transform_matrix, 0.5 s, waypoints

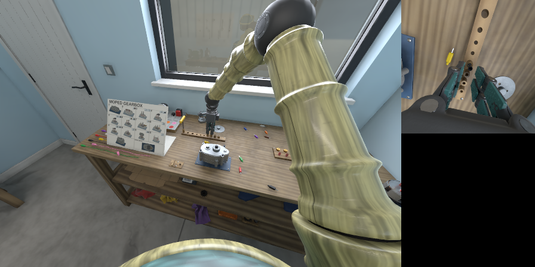R 852 -169 71, 1 1 -100, 93 -38 1, 26. Base. Camera 136 -11 618, 78 -10 -62, -13 -99 0
matrix: 0.376 0.927 0.009 0.852 0.927 -0.376 0.007 -0.169 0.010 0.006 -1.000 0.071; gripper: 0.026
base: 0.000 0.000 0.000

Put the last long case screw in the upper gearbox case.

matrix: 0.376 0.927 0.010 0.852 0.927 -0.376 0.008 -0.169 0.011 0.006 -1.000 0.071; gripper: 0.000
